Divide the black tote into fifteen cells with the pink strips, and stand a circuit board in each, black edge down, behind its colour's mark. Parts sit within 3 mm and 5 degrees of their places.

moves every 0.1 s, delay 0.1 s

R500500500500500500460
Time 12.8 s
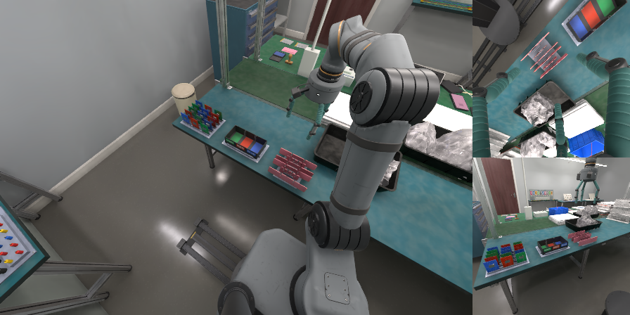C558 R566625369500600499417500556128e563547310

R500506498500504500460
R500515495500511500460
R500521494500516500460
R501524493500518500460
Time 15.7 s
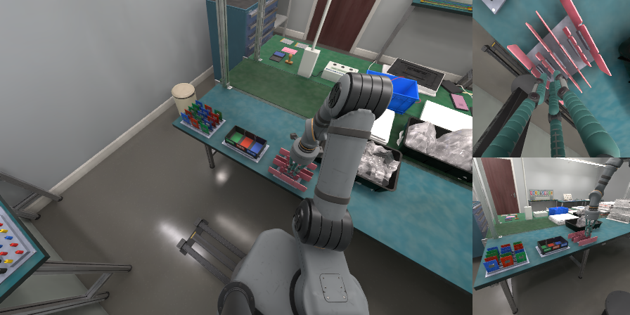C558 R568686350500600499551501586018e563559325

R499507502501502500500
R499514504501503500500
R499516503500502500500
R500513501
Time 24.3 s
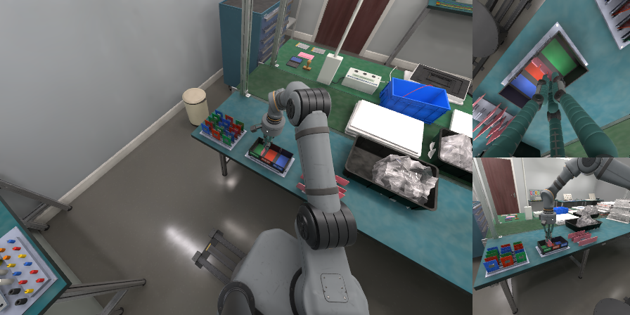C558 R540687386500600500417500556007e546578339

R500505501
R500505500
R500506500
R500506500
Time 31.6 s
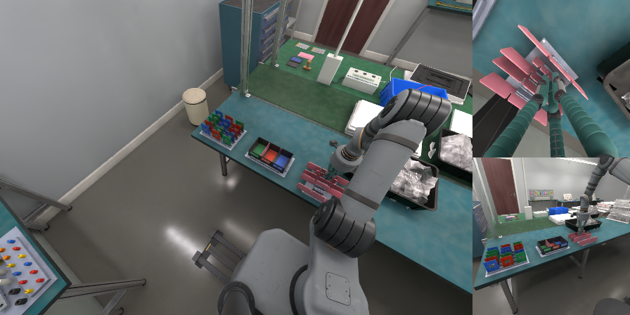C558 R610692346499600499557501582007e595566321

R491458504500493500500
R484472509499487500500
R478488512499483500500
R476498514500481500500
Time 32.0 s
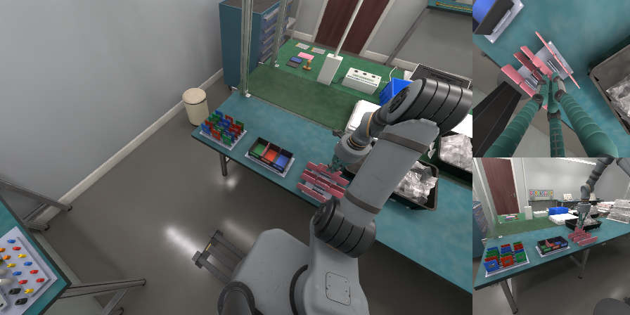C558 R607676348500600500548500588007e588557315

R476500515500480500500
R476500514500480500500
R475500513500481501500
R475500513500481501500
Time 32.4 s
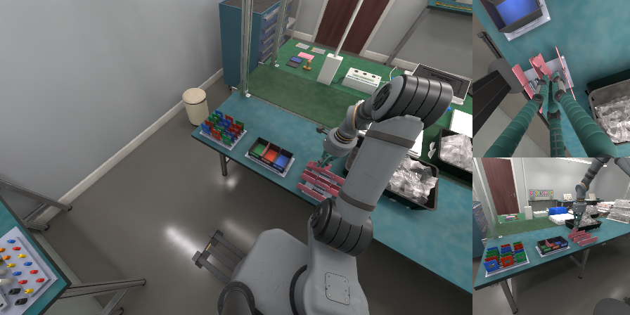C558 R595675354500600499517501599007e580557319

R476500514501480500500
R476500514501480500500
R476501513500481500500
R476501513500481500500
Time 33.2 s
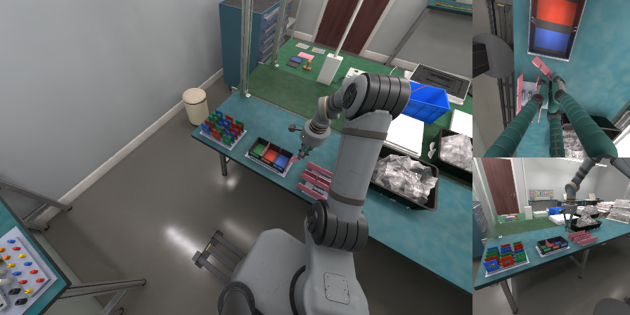C558 R575675366500600499460501592007e567560326

R476500513501481500500
R476500513500481500500
R476500513500481500500
R476500514500480500500
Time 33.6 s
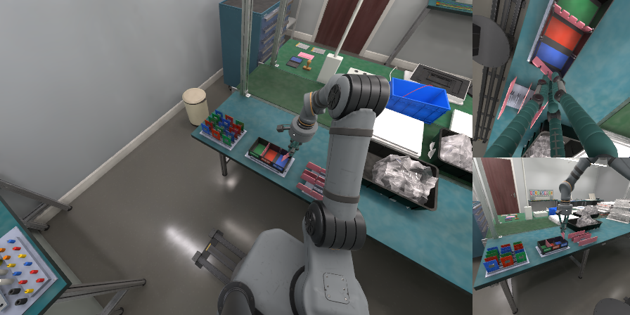C558 R564676371500600499435501576007e561562329

R476502513500481501500
R481508510501486501500
R488512507501490500500
R494509504
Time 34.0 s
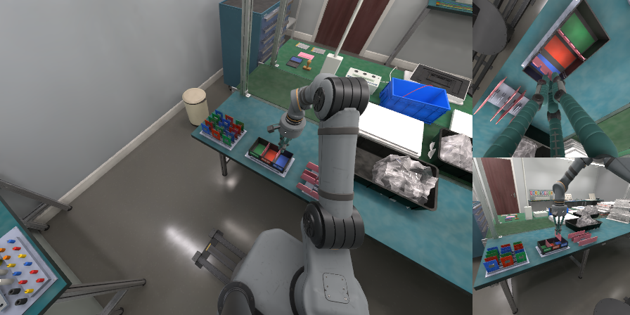C558 R555678376500600499419500558007e556566332

R498503502500498500500
hold
hold
hold
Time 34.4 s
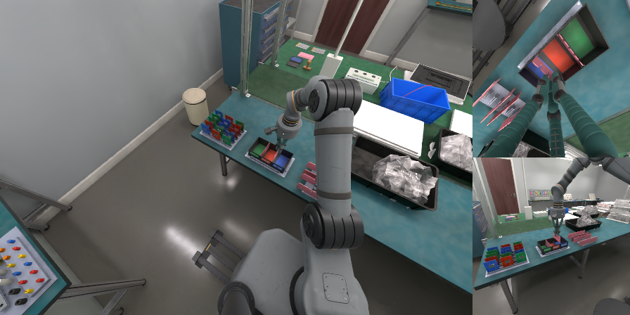C558 R554679377500600499417500555007e556567332

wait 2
R500501499
R500504499
R500506500
R500506500
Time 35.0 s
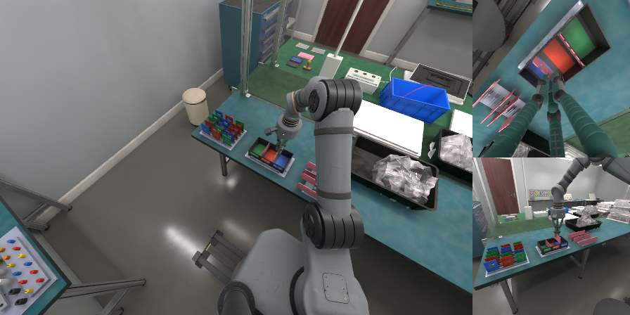C558 R554680377500600499417500555007e556567333

R500505500
R500506500
R500506500
R500506500
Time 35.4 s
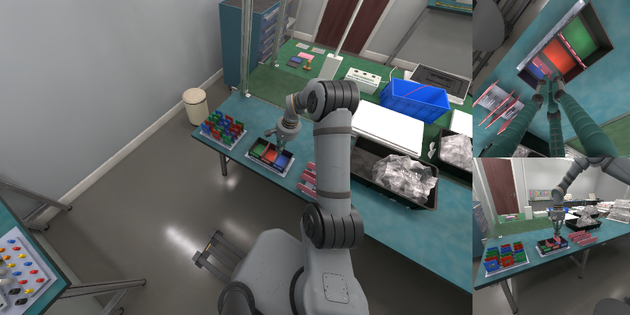C558 R554683377500600499417500555007e556569334

R500505500
R500505500
R500506500
R500506500
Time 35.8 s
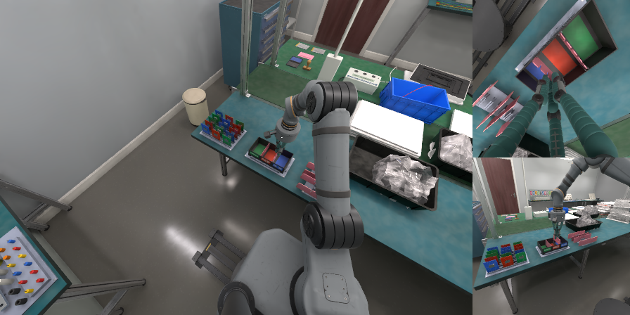C558 R554685377500600499417500555007e556570335

R500506500
R500506500
R500506500
R500505500
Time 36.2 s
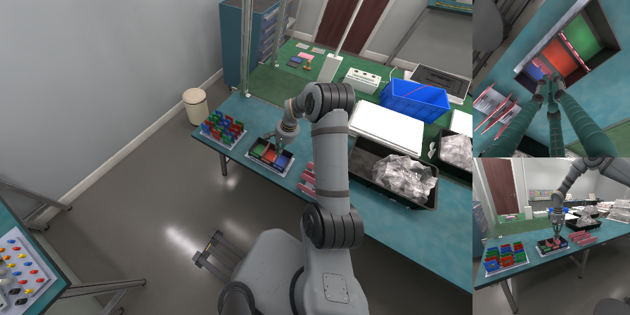C558 R554688377500600499417500555007e556572336

R500505500
R500506500
R500506500
R500506500
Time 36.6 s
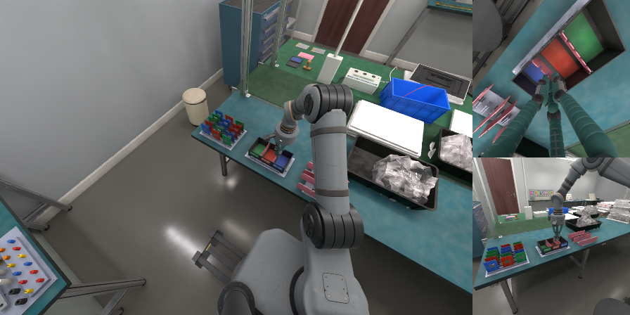C558 R554690377500600499417500555007e556573336

R500506500
R500506500
R500504500
hold
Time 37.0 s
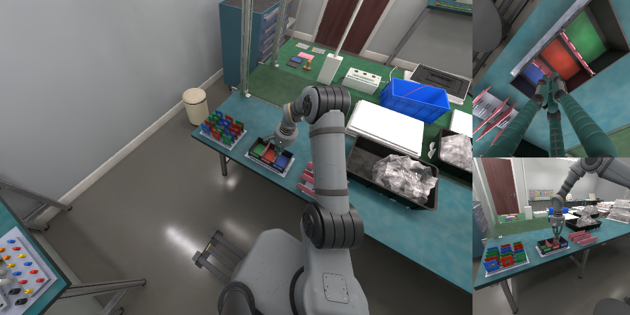C558 R554693377500600499417500555007e556575337

hold
R500500500500500500510
R500500500500500500505
hold
hold
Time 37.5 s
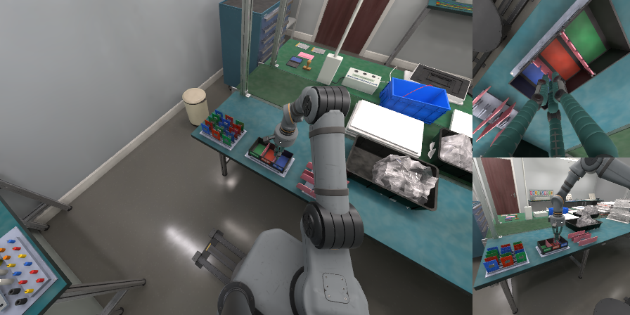C558 R554693377500600499417500555012e556575338

hold
hold
R501486500
R502474498500502499507
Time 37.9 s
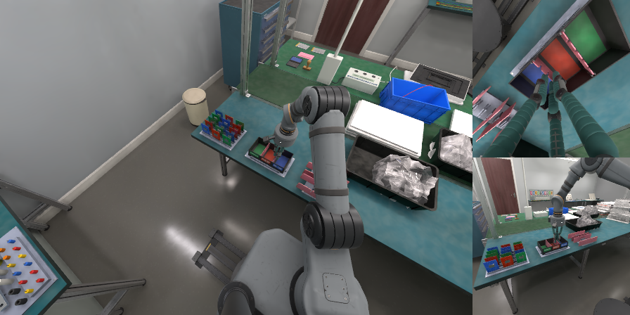C558 R554693376500600499417500555012e556573337

R506475491500508498500
R511484484500514496500
R515493481501517495500
R515499479501518494500
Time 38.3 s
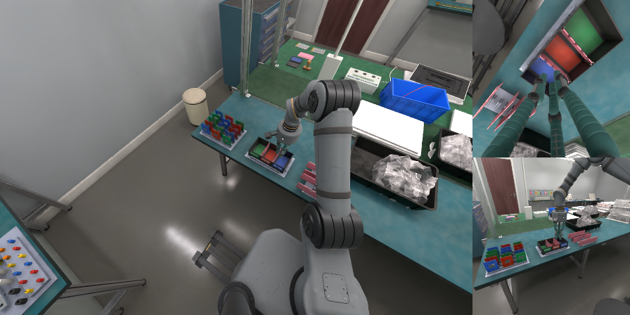C558 R557684373503600500423502564019e556567333

R515501478500518494500
R515501479500518494500
R515501480501518494500
R515501480501519494500
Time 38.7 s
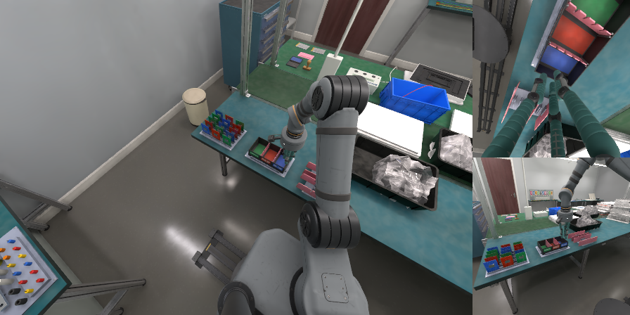C558 R564684363512599499446507584019e555562328

R515501479500519494500
R515501479500518494500
R515501479501518494500
R515501479501518494500
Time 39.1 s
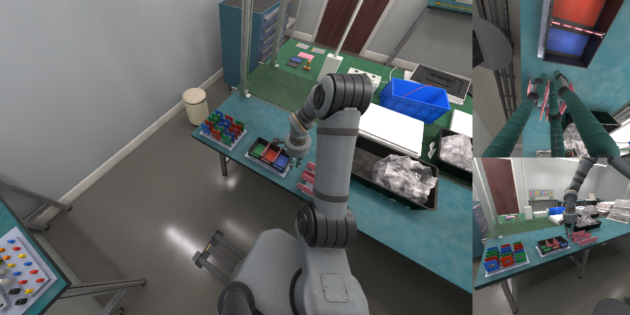C558 R570684355519598497469510594019e555560327

R515501479501518494500
R515501479501518494500
R515501479501519495500
R515501479500519495500
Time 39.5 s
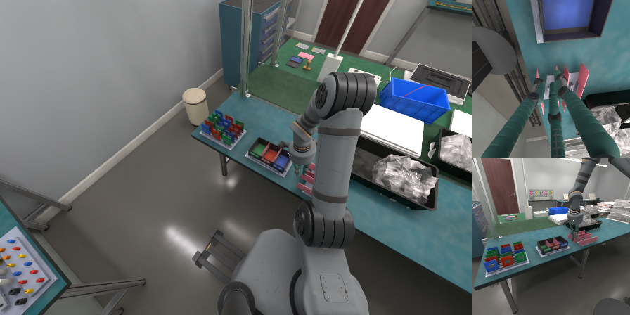C558 R578684345527596492499509600019e557559326

R516501479500518494500
R515501479501518494500
R514501478501518494500
R515501478501518494500
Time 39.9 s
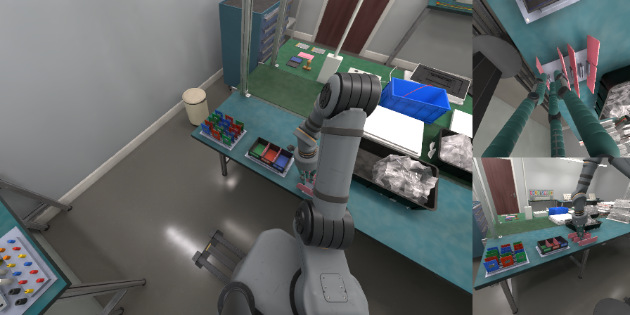C558 R584685336531594485527506596019e559560326

R515501479500518494500
R514502479500518494500
R513504481501515495500
R511506485501511496500
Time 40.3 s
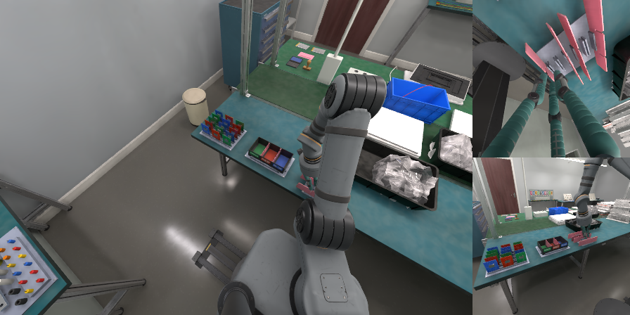C558 R590685327534591477551502586019e563561327

R507504491500506498500
hold
hold
R499500501500500500500
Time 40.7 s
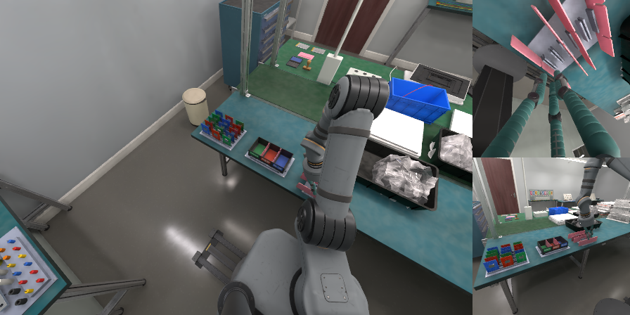C558 R593687324535590475558500582019e565562328

hold
R500500500
hold
hold
hold
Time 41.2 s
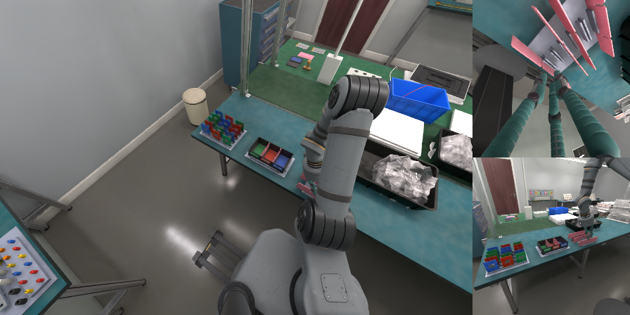C558 R593687324535590475558500582019e565562328

R503507498
R505513497
R506514497
R505512497500500500481
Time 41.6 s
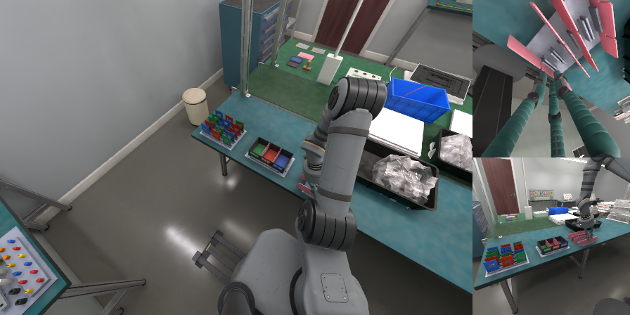C558 R594690323535590475558500582019e566565330

R503508497
R502505499
hold
hold
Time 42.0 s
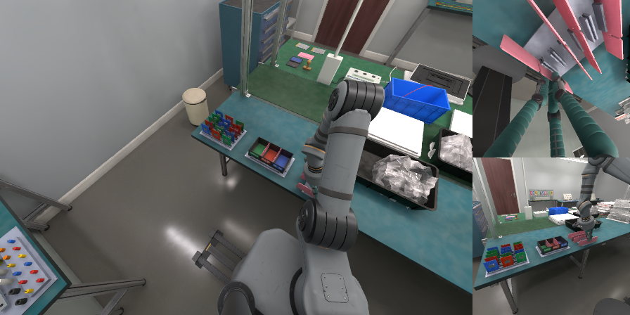C558 R596693322535590475558500582008e568568332

hold
R501492499503500504500
R502483499506500509500
R503474497508500513500
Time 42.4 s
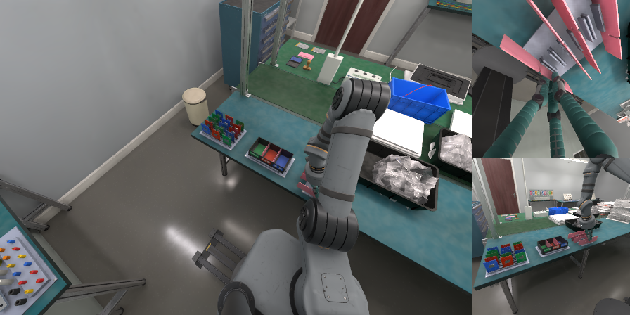C558 R596690322530593479558500582007e571562326

R502472496509500515500
R502476498509500514500
R502481499509500513500
R502485499508500513500
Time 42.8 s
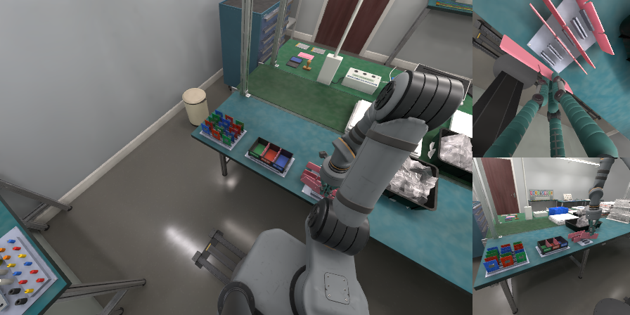C558 R596679321510599492558501582007e581550309

R502489499509500513500
R501491499509500513500
R502491499509500514500
R502490500510499516500
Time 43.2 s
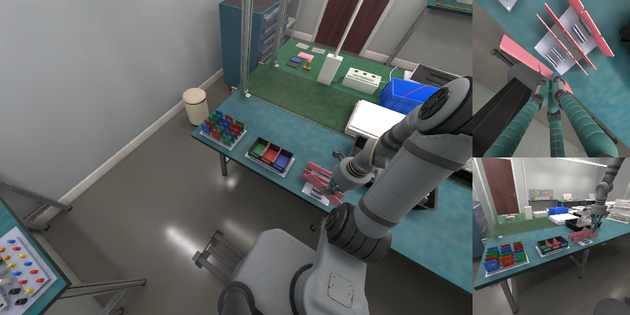C558 R597675320492600504558502582007e591546298

R502491502512499516500
R502491503512499516500
R502492503512499517500
R503493503512500517500
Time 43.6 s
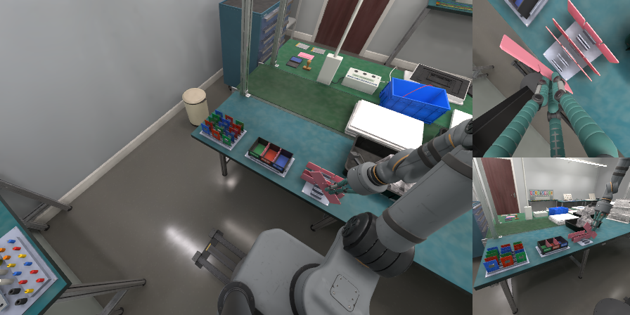C558 R598671321469593519556502583007e606548290

R503495503512500516500
R503496503512500516500
R502498502511500516500
R502499501511500516500
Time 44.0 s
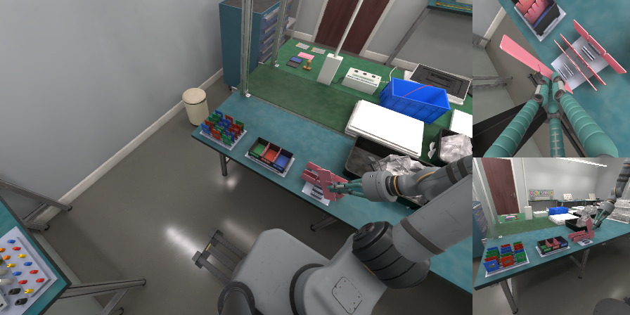C558 R599669322448579534556501583007e623555286

R501501501511500516500
R501502500511500516500
R500505500511500515500
R500507500510500515500
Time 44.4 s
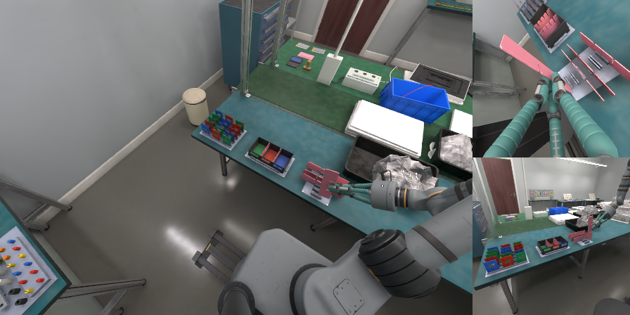C558 R599670322433561544556501583007e635565284

R500507500508500513500
R500506500507500510500
R499503500504501505500
R500501500
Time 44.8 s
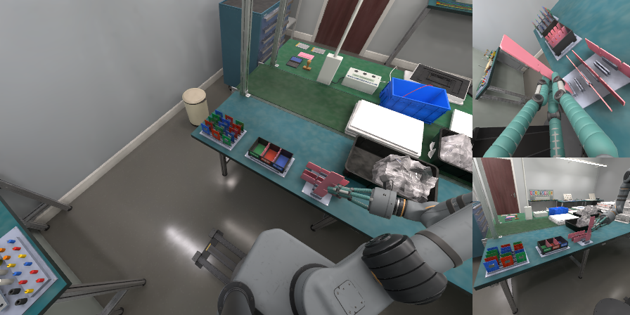C558 R599673322424542550555501583007e647582282

hold
hold
hold
hold
hold
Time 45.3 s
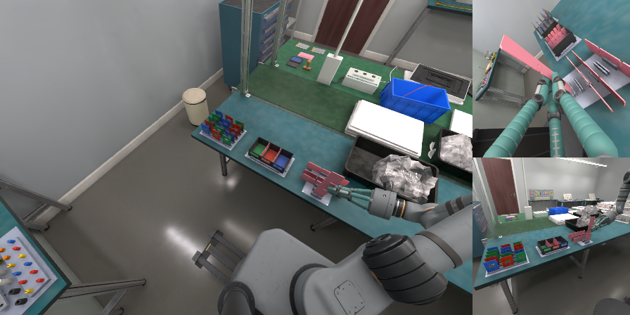C558 R599673323425542550556501583007e648583281

R500502500500499501500
R500505500
R501506501
R501505501
R500505500
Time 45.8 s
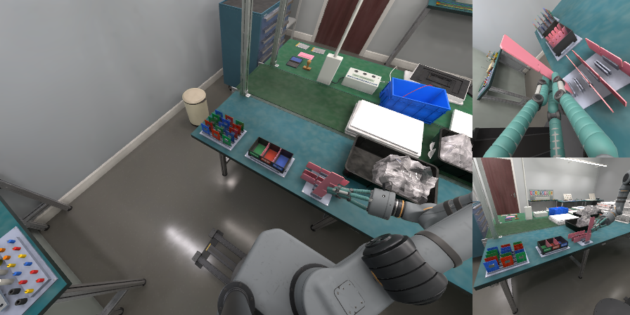C558 R600674323424541550555502583007e649585282

hold
R500500500
hold
hold
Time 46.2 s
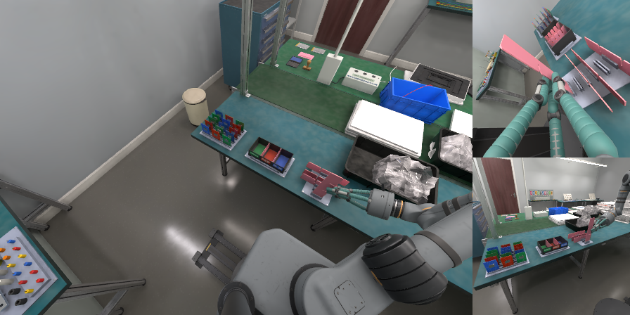C558 R600675323424542550555501583007e649586282

hold
R500505500
R500510500
R500510500
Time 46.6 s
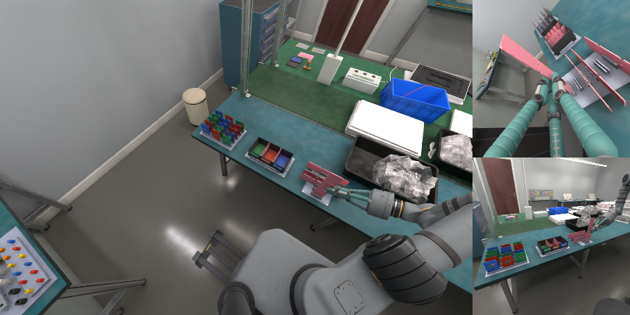C558 R600676323424542550555501583007e649586282

R500507500500500499511
R500504500
R500501500
hold
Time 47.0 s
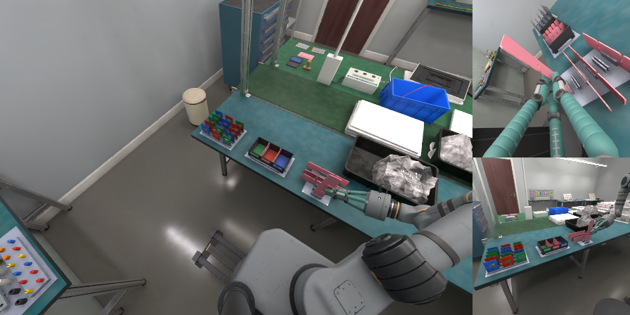C558 R599679323424542550555501583016e650589283

R500499500500500499522
R498498501497500495500
R497496501493500490500
R495494501490500487500
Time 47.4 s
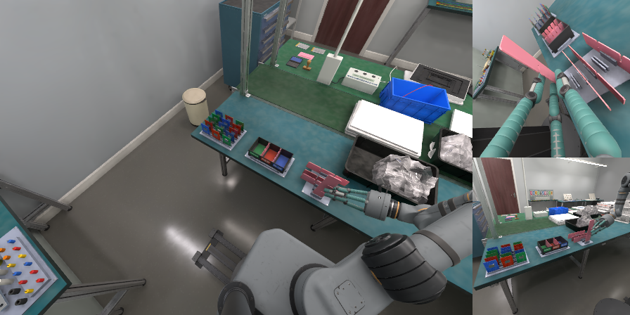C558 R599679323426547549555501583033e646583284

R494494501490500485500
R494494501489500484500
R495494501489500483500
R495494502489499484500
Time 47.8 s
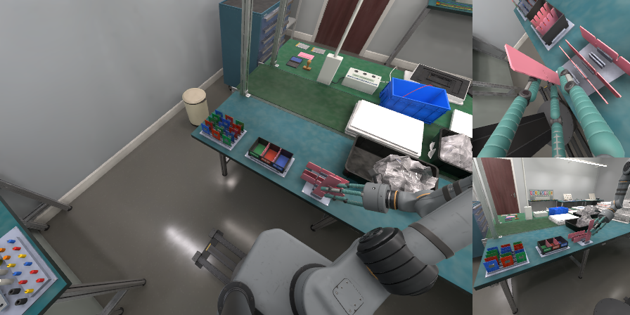C558 R597676323438567541556501583040e636568288

R496494503489499484500
R496495503489500484500
R495496502489500484500
R496496502489499484500
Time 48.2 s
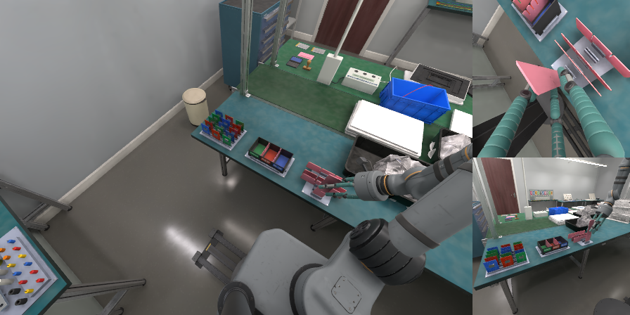C558 R595674324459587527556501583040e611551293

R496496502489499484500
R496497502489500484500
R496498502489501484500
R497499503489500483500
